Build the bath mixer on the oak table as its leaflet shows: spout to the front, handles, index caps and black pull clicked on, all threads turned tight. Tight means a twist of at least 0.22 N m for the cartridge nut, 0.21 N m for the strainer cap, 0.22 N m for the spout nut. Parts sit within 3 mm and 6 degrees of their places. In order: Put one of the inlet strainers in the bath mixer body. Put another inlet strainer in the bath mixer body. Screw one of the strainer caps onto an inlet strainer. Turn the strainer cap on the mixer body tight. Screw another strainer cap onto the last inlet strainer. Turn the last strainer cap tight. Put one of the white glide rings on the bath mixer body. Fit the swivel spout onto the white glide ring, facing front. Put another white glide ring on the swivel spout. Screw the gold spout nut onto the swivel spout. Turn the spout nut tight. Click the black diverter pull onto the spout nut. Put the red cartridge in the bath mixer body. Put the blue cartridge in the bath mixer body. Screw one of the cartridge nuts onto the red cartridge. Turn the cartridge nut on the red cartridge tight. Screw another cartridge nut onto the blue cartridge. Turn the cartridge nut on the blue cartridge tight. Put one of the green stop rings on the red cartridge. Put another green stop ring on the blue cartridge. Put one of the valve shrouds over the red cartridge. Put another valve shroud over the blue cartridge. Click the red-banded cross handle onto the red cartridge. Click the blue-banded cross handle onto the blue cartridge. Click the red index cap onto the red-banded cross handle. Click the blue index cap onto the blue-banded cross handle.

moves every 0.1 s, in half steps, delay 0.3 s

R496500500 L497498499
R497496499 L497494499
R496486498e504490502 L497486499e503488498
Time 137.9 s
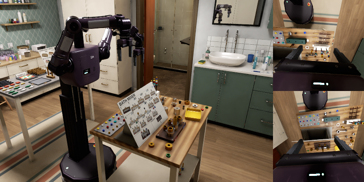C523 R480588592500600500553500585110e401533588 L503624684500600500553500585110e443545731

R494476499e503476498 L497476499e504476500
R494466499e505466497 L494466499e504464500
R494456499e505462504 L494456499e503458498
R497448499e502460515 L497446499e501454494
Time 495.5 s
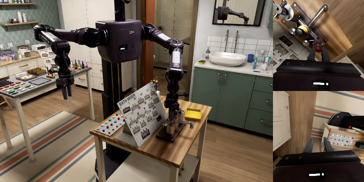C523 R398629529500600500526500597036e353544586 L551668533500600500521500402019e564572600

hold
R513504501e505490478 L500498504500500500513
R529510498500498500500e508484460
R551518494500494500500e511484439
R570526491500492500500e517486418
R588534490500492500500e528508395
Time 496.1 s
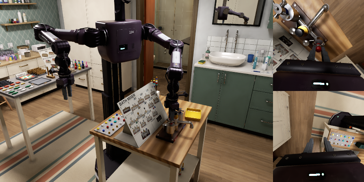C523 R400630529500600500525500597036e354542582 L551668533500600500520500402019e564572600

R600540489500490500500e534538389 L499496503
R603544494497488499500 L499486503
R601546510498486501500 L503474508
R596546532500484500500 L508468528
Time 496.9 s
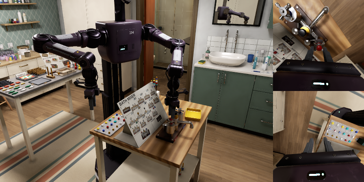C523 R438648530500600500508500600036e372557542 L552663536500600500520500402032e571570606

R545542597500484500500 L526496609
R543542596500484500500 L528496608
R545542597500486500500e587572469 L529498610500500500500
R546540599500486500500e606560466 L530498611
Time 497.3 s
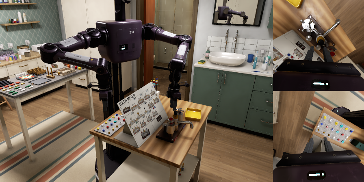C523 R451658549500600500496500600036e385569533 L558660557500600500521500402032e585566624

R546540599500486500500e630544466 L530496611
R545540597500488500500e646536477 L530496608
R542540594500490500500e648532492 L529498610
R535534582500490500500e628528509 L528498608
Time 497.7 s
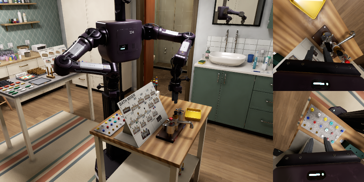C523 R461668570500600500485500599036e409583526 L565659581500600499521499402032e593564647

R528528567e605520517 L525496604
R518518548502496499500e567514517 L520496589
R508510528e532512513 L516496570
R503504512e511506507 L510496546
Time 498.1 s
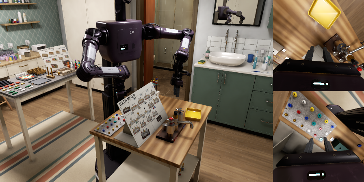C523 R470676589499600499478500597036e438589527 L572659605500600500521500402032e593560673

L505498527
R497500499 L501500513
hold
hold
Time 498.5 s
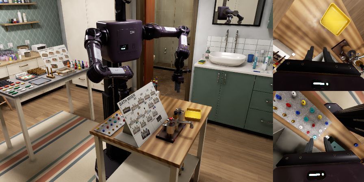C523 R473678595500600500477500597036e443591529 L575659619500600499521499402032e589558685

hold
hold
R496500500 L494498499
R494500499
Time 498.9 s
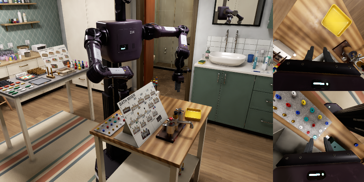C523 R473678595500600500477500597036e443591529 L576659620500600500521500402032e589558686

L496498498
hold
hold
hold
B499500503
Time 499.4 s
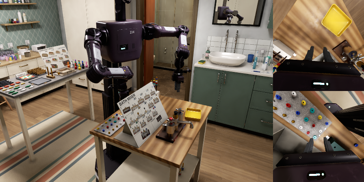C523 R472679595500600500476500597036e442591529 L575659620500600500521500402032e589558685

B497500511
B495500523
B492499536
B489499547
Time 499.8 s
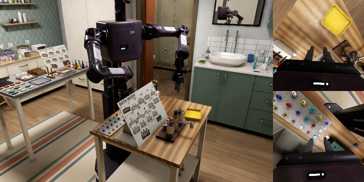C523 R473679595500600500475500597036e443591529 L575659621500600500522500402032e588558687

B486499556
B485498563
B483498569
B483498573
